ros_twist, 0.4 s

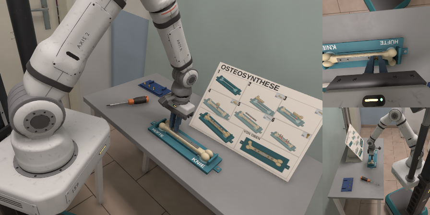R 369 324 56, -1 0 -100, -88 48 0, 12. Base. Camera 433 -363 596, -15 82 -56, 96 26 12

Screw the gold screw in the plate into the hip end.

twist: {linear: {x: -0.002, y: -0.001, z: 0.005}, angular: {x: 0.00, y: 0.00, z: 1.62}}
gripper: {position: 0.012}
cmd_vel: {linear: {x: 0.000, y: 0.000}, angular: {z: 0.000}}
